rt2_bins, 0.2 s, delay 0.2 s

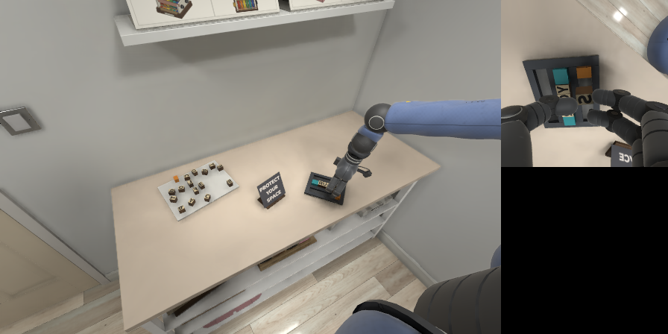R 609 -566 70, 13 8 -99, -64 77 -2, 15, tips 0 -21 158, 15 19 160, -15 14 159. Camera 132 -37 805, 68 -23 -70, -32 -95 -1

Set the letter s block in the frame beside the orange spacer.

0 127 127 127 128 128 128 254 128 128 128 128 128 128 128 128 128
